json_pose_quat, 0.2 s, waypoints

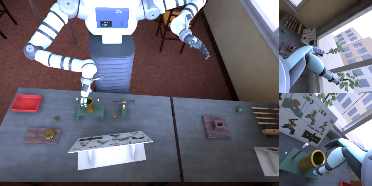R 430 -181 225, 0 0 -100, 91 -42 0, 77, tips 12 -5 104, 20 84 105, 5 84 105. L 456 362 617, 94 -28 17, -33 -88 35, 81, tips 13 10 103, 18 -89 104, 3 -89 105. Base. Camera 954 -74 1094, -52 21 -83, 18 98 13
{"right": {"position": [0.430, -0.181, 0.225], "rotation": [0.001, 0.842, 0.539, 0.001], "gripper": 0.077, "thumb": [0.012, -0.005, 0.104], "index": [0.020, 0.084, 0.105], "middle": [0.005, 0.084, 0.105]}, "left": {"position": [0.456, 0.362, 0.617], "rotation": [0.247, 0.643, 0.023, 0.725], "gripper": 0.081, "thumb": [0.013, 0.010, 0.103], "index": [0.018, -0.089, 0.104], "middle": [0.003, -0.089, 0.105]}, "base": [0.000, 0.000, 0.000]}

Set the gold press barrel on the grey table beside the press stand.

{"right": {"position": [0.431, -0.182, 0.225], "rotation": [0.001, 0.842, 0.540, 0.001], "gripper": 0.076, "thumb": [0.013, -0.006, 0.105], "middle": [0.005, 0.083, 0.105]}, "left": {"position": [0.457, 0.362, 0.617]}}
